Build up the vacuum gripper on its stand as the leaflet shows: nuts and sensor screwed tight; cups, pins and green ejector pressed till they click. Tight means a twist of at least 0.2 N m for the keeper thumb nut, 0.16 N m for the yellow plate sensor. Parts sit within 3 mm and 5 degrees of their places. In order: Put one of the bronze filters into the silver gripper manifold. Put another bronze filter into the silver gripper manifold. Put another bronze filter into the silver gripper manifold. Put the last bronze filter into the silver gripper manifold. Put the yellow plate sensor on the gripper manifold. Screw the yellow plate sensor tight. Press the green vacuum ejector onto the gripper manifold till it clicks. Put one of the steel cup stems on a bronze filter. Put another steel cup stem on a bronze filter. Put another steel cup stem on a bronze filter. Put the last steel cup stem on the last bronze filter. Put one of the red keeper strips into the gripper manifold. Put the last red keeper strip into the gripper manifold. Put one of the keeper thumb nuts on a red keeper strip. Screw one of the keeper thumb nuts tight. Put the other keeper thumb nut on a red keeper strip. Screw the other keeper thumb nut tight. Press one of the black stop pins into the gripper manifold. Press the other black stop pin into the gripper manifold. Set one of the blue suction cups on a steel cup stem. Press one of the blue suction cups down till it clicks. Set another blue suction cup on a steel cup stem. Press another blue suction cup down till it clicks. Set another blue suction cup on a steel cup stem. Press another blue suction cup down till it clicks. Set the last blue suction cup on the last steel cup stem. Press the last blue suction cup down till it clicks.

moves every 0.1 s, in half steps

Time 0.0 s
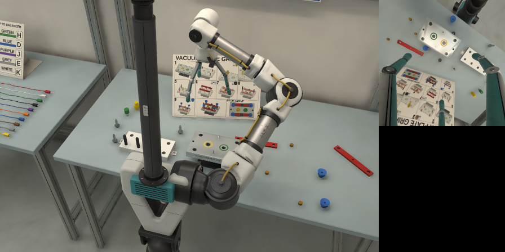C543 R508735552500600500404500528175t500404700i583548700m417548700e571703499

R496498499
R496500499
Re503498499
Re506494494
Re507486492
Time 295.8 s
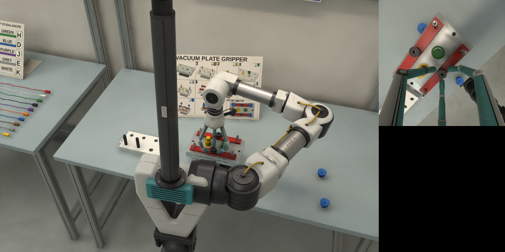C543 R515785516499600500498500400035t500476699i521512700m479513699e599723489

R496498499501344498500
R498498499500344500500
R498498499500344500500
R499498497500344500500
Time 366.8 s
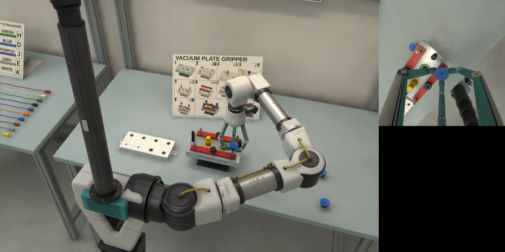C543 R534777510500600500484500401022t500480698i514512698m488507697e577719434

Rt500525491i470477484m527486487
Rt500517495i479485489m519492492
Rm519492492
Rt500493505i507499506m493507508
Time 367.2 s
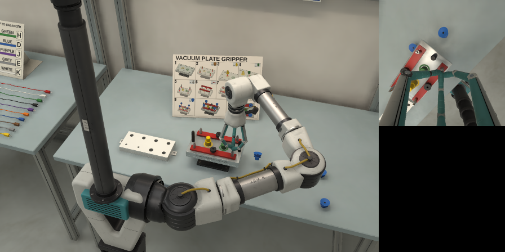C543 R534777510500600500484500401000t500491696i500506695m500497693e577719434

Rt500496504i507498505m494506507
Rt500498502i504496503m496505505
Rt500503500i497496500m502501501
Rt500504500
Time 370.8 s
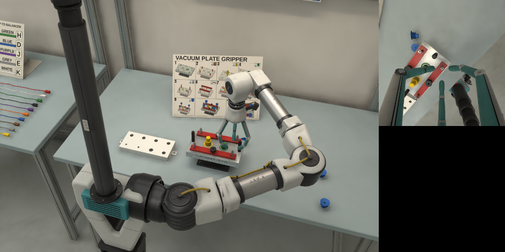C543 R534772510500600500484500401043t500472699i524514699m476514699e577717434

R505458518496494499500t500502500i497499500m502499500
R517452553492484498500i496498499m503498499
R529466589487474496500t500511497i486492496m514492496e463474585
R539490617483466495500t500503500i499499500m502499500e447466607
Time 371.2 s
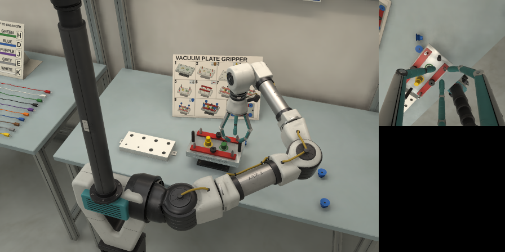C543 R537766516500600497490497401031t500477699i518510698m481510698e574715441

R543514629480462496500t500508498i490494498m510495498e436470618
R543534629480460496500t500497502i506503502m495503502e427484620
R543552624482462497500e420504622
R541574616484464497500i507504502e415518616
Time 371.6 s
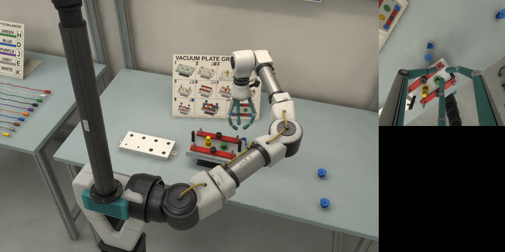C543 R543769533503599487508487401025t500479699i516509698m484509698e563711460

R537592604486468498500
R530608585488472498500
R522620564492478498500
R513614538496486499500
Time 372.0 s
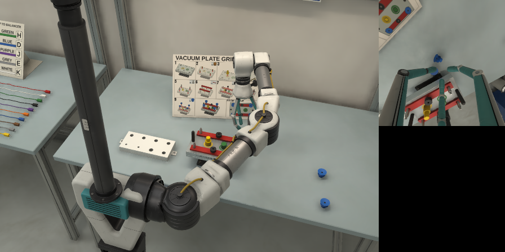C543 R549785550506598479525478406033t500477700i520511700m480511699e550717476

R509598518
R503564503
R501536498
hold
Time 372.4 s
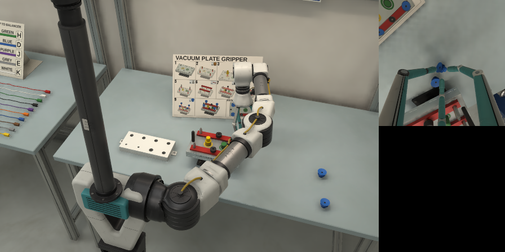C543 R551798552507597478528477407033t500477700i520511700m480511699e548723478

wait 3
R496498499
hold
hold
R497510495
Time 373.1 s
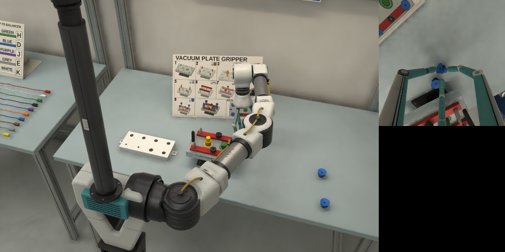C543 R551799552507597479528478407033t500477700i520511700m480511699e548723478

R498524493498498499500
R499536489
R499538489
R499538489
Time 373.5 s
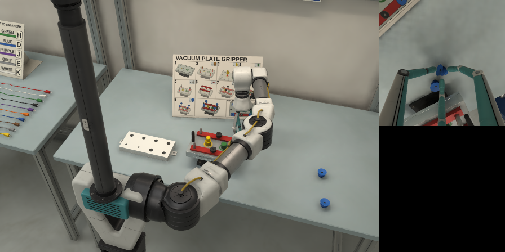C543 R551804552507597478529477407033t500477700i520511700m480511699e548725478

R499534489
R499524491
hold
hold
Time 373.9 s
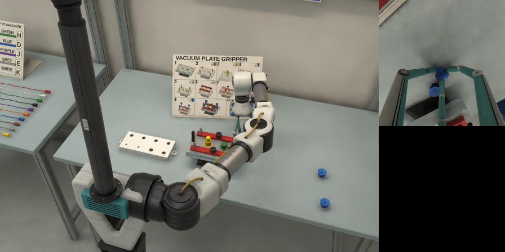C543 R551808550507597478529477407033t500477700i520511700m480511699e549728477

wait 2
Rt500501500i499500500
Rt500505499i494497499m505497499
Rt500503500i498499500m501499501
Rt500502500i498499500m501499500
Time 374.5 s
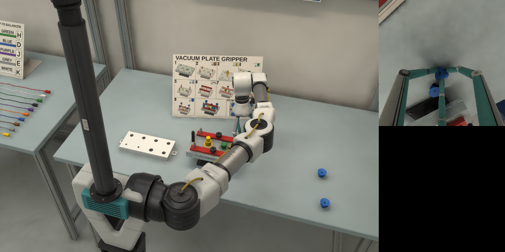C543 R551809550507597478529477407026t500481699i517510699m483510699e549728477

Rt500506498i493496498m506496498
Rt500502499i498499499m503499499
Rt500505498i494496498m507496498
Rt500507498i493495497m508495497
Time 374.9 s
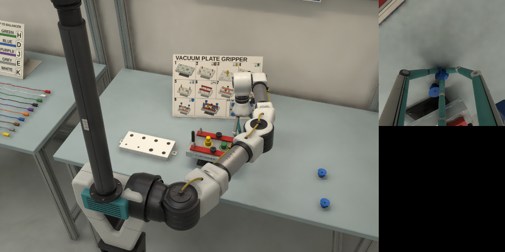C543 R551809550507597478529477407022t500482698i514509698m485509698e549728477

Rt500509498i490493497m510493497
Rt500509498i490493497
hold
hold
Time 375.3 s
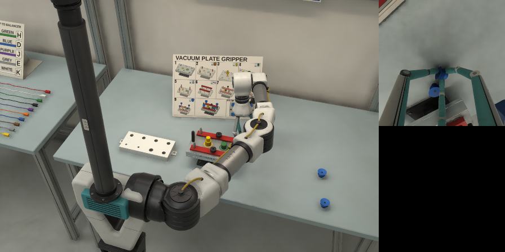C543 R551809550507597478529477407018t500484698i513508698m486508698e549728477

R499496497
R499494497m509493496
R499492497
R496488499
R496476499
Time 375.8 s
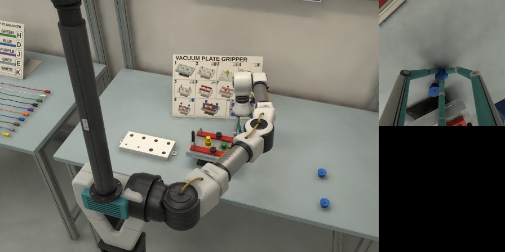C543 R551808550507597478529477407018t500484699i513507698m486507698e549728477

R496464499
R496458499
R499460497
R499470497
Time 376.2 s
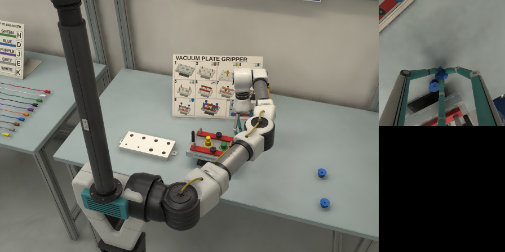C543 R551803550507597478529477407018t500484699i513507698m486507698e549725477

hold
hold
R496494499
hold
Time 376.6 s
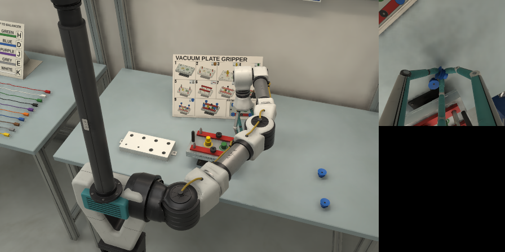C543 R551801550507597478529477407018t500484699i513507698m486507698e549724477

hold
Rt500509497i492493496
hold
hold
R499470497502500501500
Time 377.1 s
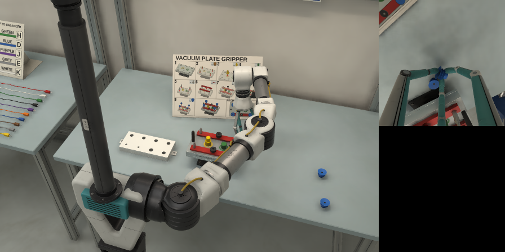C543 R551801550507597478529477407018t500484698i513507698m487507698e549724477

R499440496
R501402496506500502500
R502376492509498505500
R504358493514498509500m508493497
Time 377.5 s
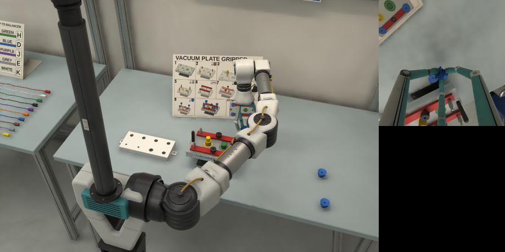C543 R551790550506598480529479407018t500484698i513507698m487507698e551719475

R507352490519496512500
R510358488528496517500
R511368485536494520500
R513390485540494521500
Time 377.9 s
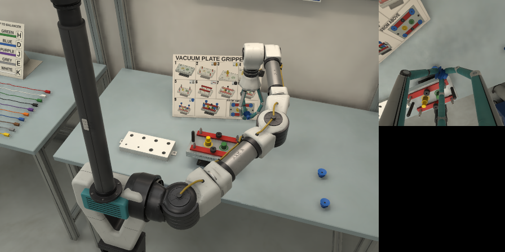C543 R553768550499600493533494406018t500483698i513507698m486507698e558710466

R514412483541494521500
R511434485543494522500
R511454487543494522500
R509472486543494522500
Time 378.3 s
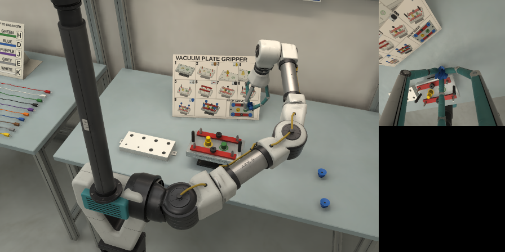C543 R554757549487598516535519408018t500483698i513507698m486507698e568711452

R509486486543494522500
R508500488541494521500
R508512488542494520500
R508524488542494520500
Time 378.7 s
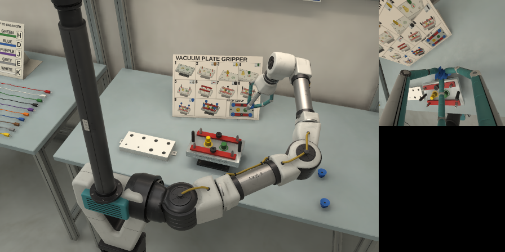C543 R555755549477591534535540415018t500483698i513507698m486507698e575718438

R508538488543494518500
R508552488541494517500
R506568487541496517500
R506590489541496517500i493493498m508492497
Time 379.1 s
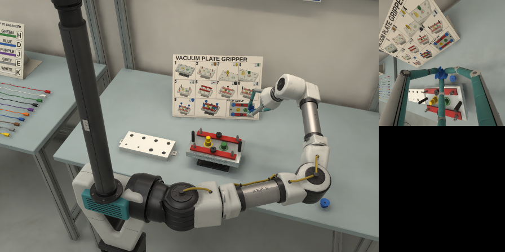C543 R556762549467577554532563429018t500483698i513507698m486507698e580727423

R506612489539496516500
R507630492535498515500e502560425
R504640493528498511500
R504644495522500509500
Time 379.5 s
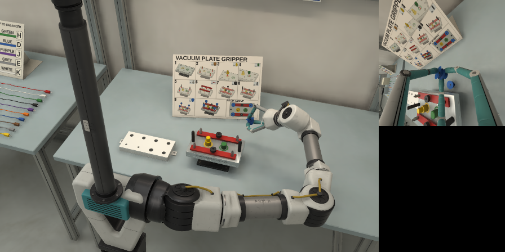C543 R557780549460563566527578443018t500483699i513507698m486507698e581736411

R502644494515500505500
R499626496
R499602497506500502500
R497566497
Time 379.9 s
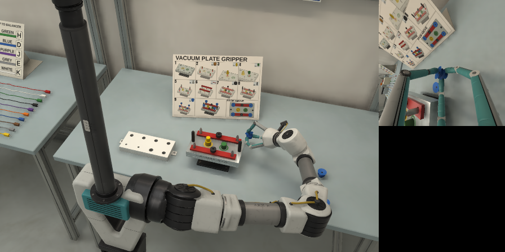C543 R557800548458558570526582448018t500483699i513507698m486507698e580745409

R499536497
R496514499
hold
hold
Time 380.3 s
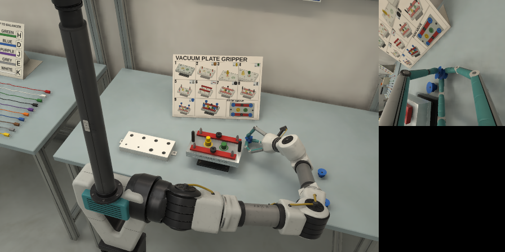C543 R557805548458557571525582449018t500483699i513507698m486507698e579747409

hold
hold
R496502499
R496506499499502497500
R496510499
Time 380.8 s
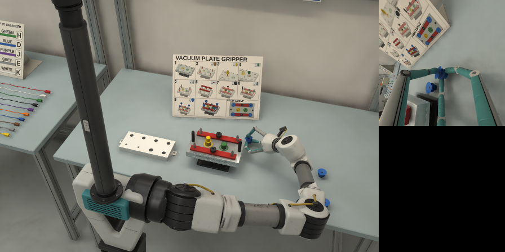C543 R557806548458557571525582449018t500483699i513507698m486507698e579747409

R496512499
R496512499
R496512499
R498508499t500510497m507492497
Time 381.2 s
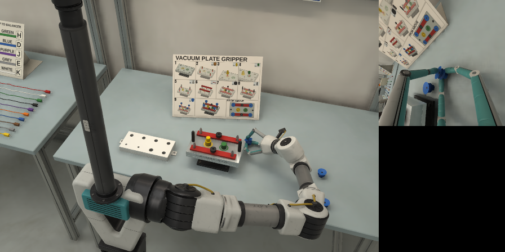C543 R557808548459558571526582448018t500483699i513507698m486507698e579748409

Rt500508498i494495498m505494498
Rt500503499i498498499m502498499
Rt500499500i501500500m500501500
Rt500499500i501501500m499501500
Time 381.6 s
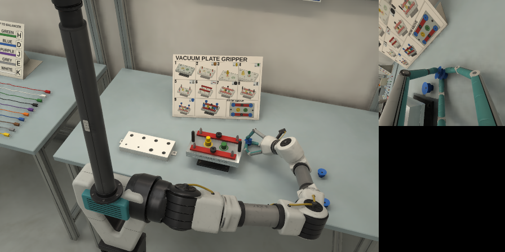C543 R557809549459558571526582448020t500482699i514507699m486507698e579749410

Rt500498500i502501500m498501500
Rt500498500i502501500m498501500
Rt500497500i503501500m497501500
Rt500498500m498501500
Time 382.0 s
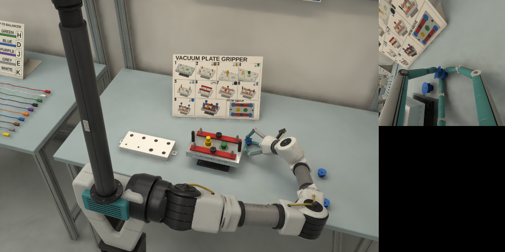C543 R557809549459558571526582448027t500478699i517508699m483509698e579749410

Rt500500499
Rt500501500
Rt500498500i503502500m498501500
R497496497t500496501i505504501m496503501
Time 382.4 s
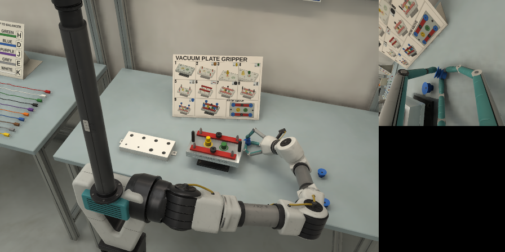C543 R557809549459558571526582448030t500477699i518509698m481510698e579749410

R497494497
Rt500494501i509507501m494504501
R498494499t500495500i509508501m495504500
R498494499t500496500i508508501m496503500
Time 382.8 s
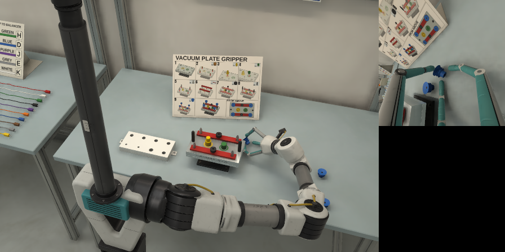C543 R557808548459558571526582448043t500471700i524512699m476513699e579748409

Ri506507501m497502500
Ri505507501m499501500
hold
hold
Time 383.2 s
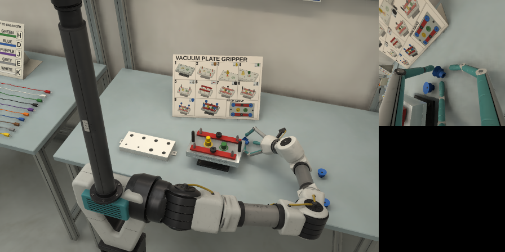C543 R557808548459558571526582449048t500470700i527514699m474515699e579748409

hold
Ri504507501
Ri503507501
hold
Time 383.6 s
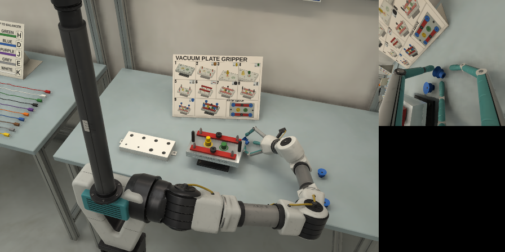C543 R557807548459557571526582449048t500470700i527515699m474515699e579748409

hold
hold
Ri503507502
hold
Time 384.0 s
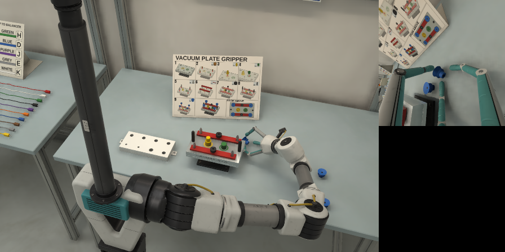C543 R557807548459557571526582449048t500470700i527515700m474515699e579748409

hold
R506488481i503507501
R515470465
R520442458496500499500i502507501
R515418465493498496500t500503500i498499500m502499500
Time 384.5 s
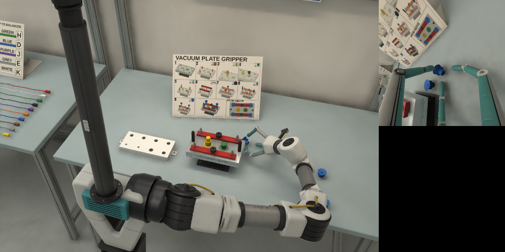C543 R559805545459558571526581448052t500470700i529521701m474515699e580745405

R503412484485496489500t500505500i493492499m504498500
R491420501476496482500t500505500i496493499
R486436512470496476500t500504500i495495499m504498500
R486448519467496473500m502499500
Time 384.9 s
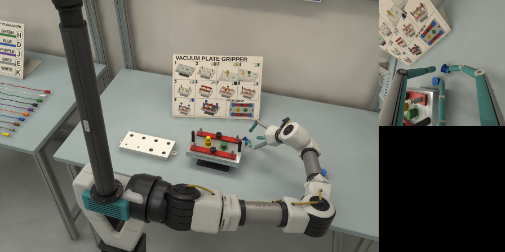C543 R559793543462567564533574441039t500476699i524514700m478513699e581739408

R485460521467496473500t500506498i491495497m507496498
R485468521465496472500t500501500i499500500m499500500e493466588
R483474520465494472500t500503499i496498499m504497499
R483480522463494472500t500497501i502501501m498501501
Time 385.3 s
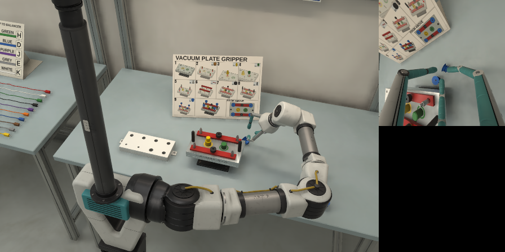C543 R558789545471582550544557431031t500479699i519511699m481511698e580734420

R483484522463494472500i501500501
R480488523463494472500
R480490523463494472500
R480494523461492471500
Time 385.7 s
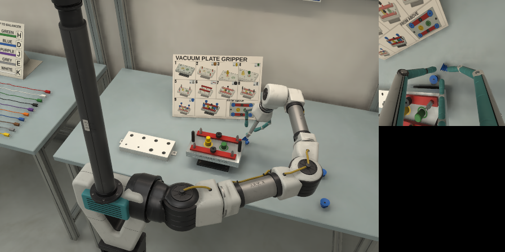C543 R556788548483593532553536423033t500477699i520512699m480511699e576729436

R480498523461492471500
R478502524461492471500
R478506524461492471500
R478512524458492472500
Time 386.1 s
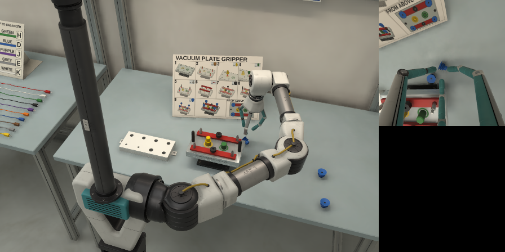C543 R554789550496599511560511421033t500477699i520511699m480511699e568724454

R477518526458492472500
R478526524460492475500
R482538517467494477500
R486546510476496484500
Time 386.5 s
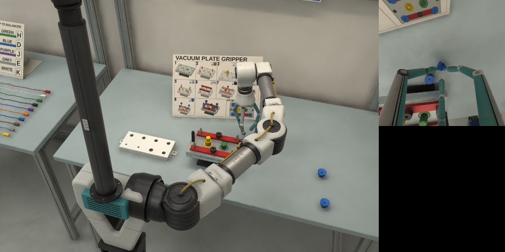C543 R552794553509599489563486424033t500477699i520511699m480511699e555722471

R492540504485498489500
hold
R498510499
R499502497
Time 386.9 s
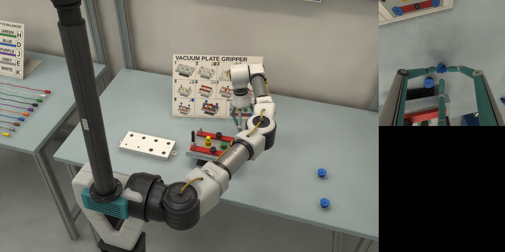C543 R552799553514598483563478426033t500477699i520511699m480511699e550724476

hold
hold
hold
R499510496
R502524494501498498500
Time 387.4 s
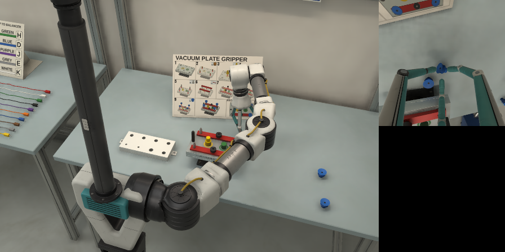C543 R552799553514598483563478426033t500477699i520511699m480511699e550724476

R502534492
R502538492
R502536492
R502534492
